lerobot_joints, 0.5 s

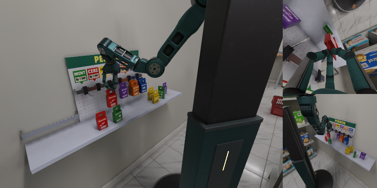R joints -67 28 91 -38 -112 -101, 299 404 237, -5 13 -99, -89 44 10, 1, tips 0 -7 153, 10 6 153, -7 4 153. Torso joints 843. Base. Camera -480 385 508, 90 -19 -38, -22 -98 -3
{"j1.pos": -67.5, "j2.pos": 28.3, "j3.pos": 91.3, "j4.pos": -37.7, "j5.pos": -112.1, "j6.pos": -101.0, "grip.pos": 1, "thumb_x.pos": 0.0, "thumb_y.pos": -6.7, "thumb_z.pos": 153.0, "index_x.pos": 10.0, "index_y.pos": 5.8, "index_z.pos": 153.0, "middle_x.pos": -7.3, "middle_y.pos": 4.2, "middle_z.pos": 152.6, "t1.pos": 843.2, "forward.pos": 0.0, "left.pos": 0.0, "turn_left.pos": 0.0}

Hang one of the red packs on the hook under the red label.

{"j1.pos": -67.4, "j2.pos": 34.0, "j3.pos": 80.7, "j4.pos": -35.8, "j5.pos": -110.7, "j6.pos": -96.8, "grip.pos": 0, "thumb_x.pos": 0.0, "thumb_y.pos": -1.2, "thumb_z.pos": 150.5, "index_x.pos": 2.6, "index_y.pos": 1.7, "index_z.pos": 149.8, "middle_x.pos": -2.1, "middle_y.pos": 1.1, "middle_z.pos": 149.5, "t1.pos": 843.2, "forward.pos": -0.2, "left.pos": 0.0, "turn_left.pos": 0.0}
